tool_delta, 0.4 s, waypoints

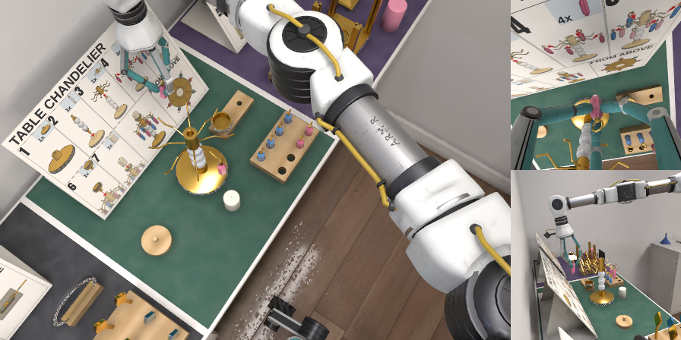R -205 882 505, 9 98 -16, 98 -6 19, 12, tips 0 -11 199, 11 7 199, -11 7 199. Base. Camera 1078, -1 94 34, 100 1 0

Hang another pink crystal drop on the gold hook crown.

R445470527497494538488t500509497i487492495m513493495 B500500500
